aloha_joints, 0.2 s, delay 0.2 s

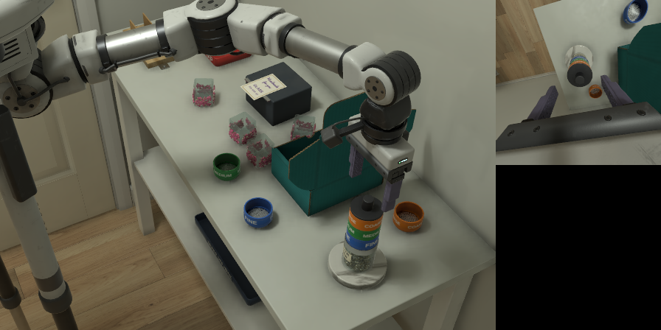R joints 31 101 85 64 82 99 102, 525 -565 1022, 0 0 -100, 31 95 0, 80. Torso joints 631. Base. Camera -180 -947 1827, 52 49 -70, 68 -73 -1
[0.533, 1.760, 1.480, 1.120, 1.439, 1.736, 1.786, 0.73, 0.631, 0.000, 0.000, 0.000]

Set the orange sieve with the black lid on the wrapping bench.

[0.503, 1.679, 1.529, 1.185, 1.486, 1.651, 1.764, 0.68, 0.631, 0.000, 0.000, 0.000]
